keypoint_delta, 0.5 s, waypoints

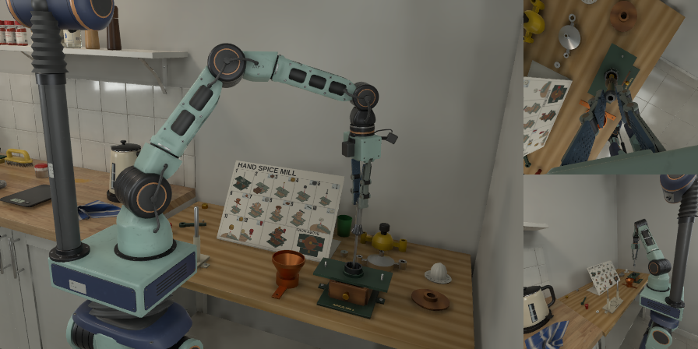R 282 406 1122, 8 100 3, 33 0 -94, 21. Base. Camera 706, 1 29 96, 100 -3 0

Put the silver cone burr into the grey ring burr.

R500563500506501481492501519 B500500500
